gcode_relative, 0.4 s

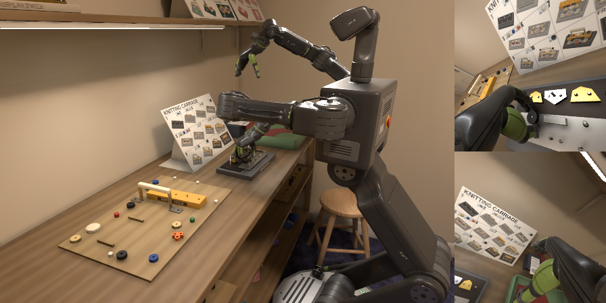R 562 -179 385, 0 0 -100, 100 0 0, 96, tips 15 -12 123, 21 106 124, 4 106 125, -13 107 122, -28 104 102. L 449 8 54, -1 -1 -100, -77 -64 1, 30, tips 15 -24 124, 23 -69 125, 6 -70 126, -10 -41 65, -21 -39 59. Base. Camera -220 1031 574, 56 -74 -37, -80 -59 -1

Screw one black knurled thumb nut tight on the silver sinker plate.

T2 G91 G1 X-0.7 Y-0.2 Z0.3 A0.2 B0.1 C11.0 S29.8
